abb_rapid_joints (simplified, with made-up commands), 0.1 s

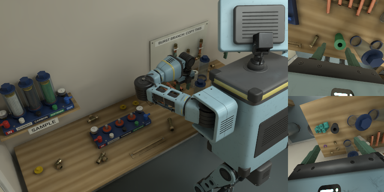R joints 108 65 -87 112 -82 98 -131, 402 -332 269, 0 1 -100, 0 100 1, 110. L joints 93 25 -86 110 85 -93 -96, 386 65 174, 1 1 -100, -1 -100 -1, 63. Torso joints 509. Base. Camera -504 876 1190, 64 -39 -67, -54 -84 -2
T_ROB_R: MoveAbsJ [108.4,64.6,-87.4,112.3,-81.9,98.2,-131.4], v10, fine, tool0;
T_ROB_R: g_MoveTo 110.0;
T_ROB_L: MoveAbsJ [93.5,24.9,-86.5,109.6,84.6,-93.4,-96.3], v10, fine, tool0;
T_ROB_L: g_MoveTo 62.5;
Set_torso [509.3];
Set_base [0.0,0.0,0.0];

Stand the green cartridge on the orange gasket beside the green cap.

T_ROB_R: MoveAbsJ [108.3,64.5,-87.4,112.3,-81.9,98.2,-131.4], v10, fine, tool0;
T_ROB_L: MoveAbsJ [92.0,22.1,-87.4,108.8,83.2,-92.4,-93.8], v200, fine, tool0;
Set_base [0.0,-0.1,0.0];
